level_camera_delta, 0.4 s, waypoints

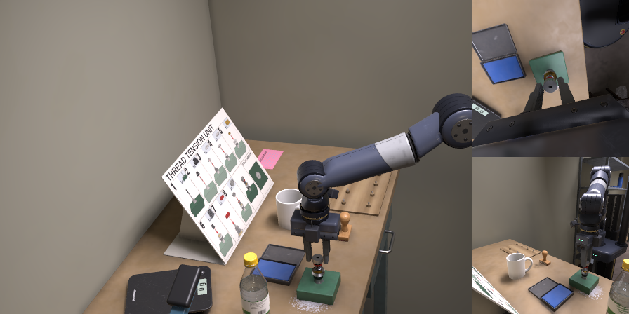R 98 993 1231, 1 100 0, 95 -1 -33, 31. Camera 1103, -5 49 87, 99 10 0

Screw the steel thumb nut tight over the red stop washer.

R500500500499404500500
